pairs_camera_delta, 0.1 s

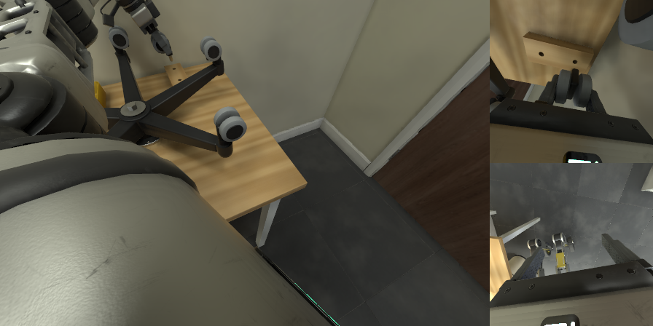R 432 104 96, 0 58 81, 73 56 -40, 110. L -260 -382 617, 33 41 85, -43 -74 52, 45. Base. Head 43 54. Camera 389, 0 -58 -81

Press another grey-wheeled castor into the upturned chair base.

R: position x=+0 y=+0 z=+0 | L: position x=+11 y=+3 z=-36 rotation rx=+0.0 ry=+2.0 rz=+2.8 grip=-10 | base forward=+0 left=+0 turn_left=+0.0 | head pan=-0.1 tilt=+0.0
